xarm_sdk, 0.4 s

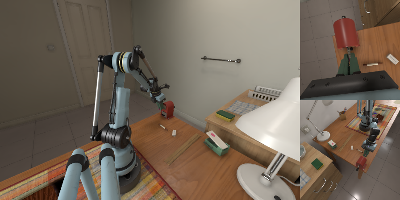R 296 353 95, 32 14 -94, 39 -92 0, 8. Camera 24 -351 502, 24 87 -42, 96 -26 0
arm.set_servo_cartesian([296.0, 352.9, 95.0, -179.9, -20.7, 22.9])
arm.set_gripper_position(71)

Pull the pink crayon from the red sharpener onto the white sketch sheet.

arm.set_servo_cartesian([255.3, 336.4, 95.1, -179.9, -19.3, 22.9])
arm.set_gripper_position(0)
